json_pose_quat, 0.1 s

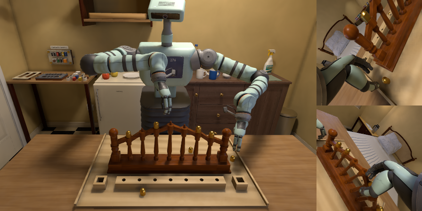R 482 -24 264, 0 -1 -100, 97 25 0, 33, tips 12 17 104, 20 63 105, 5 62 105. L 496 296 93, 1 3 -100, -94 34 0, 34, tips 13 -16 105, 20 -63 105, 5 -63 105. Base. Camera 1186 -63 611, -91 1 -42, 1 100 1
{"right": {"position": [0.482, -0.024, 0.264], "rotation": [0.003, 0.613, 0.790, -0.001], "gripper": 0.033, "thumb": [0.012, 0.017, 0.104], "index": [0.020, 0.063, 0.105], "middle": [0.005, 0.062, 0.105]}, "left": {"position": [0.496, 0.296, 0.093], "rotation": [0.014, -0.573, 0.819, 0.011], "gripper": 0.034, "thumb": [0.013, -0.016, 0.105], "index": [0.020, -0.063, 0.105], "middle": [0.005, -0.063, 0.105]}, "base": [0.000, 0.000, 0.000]}

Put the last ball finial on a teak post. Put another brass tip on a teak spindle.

{"right": {"position": [0.464, 0.022, 0.241], "rotation": [0.000, 0.605, 0.796, 0.002], "thumb": [0.012, 0.016, 0.105], "index": [0.020, 0.062, 0.105]}, "left": {"position": [0.496, 0.296, 0.059], "rotation": [0.002, -0.573, 0.820, 0.002], "thumb": [0.013, -0.016, 0.104], "index": [0.020, -0.062, 0.105]}}
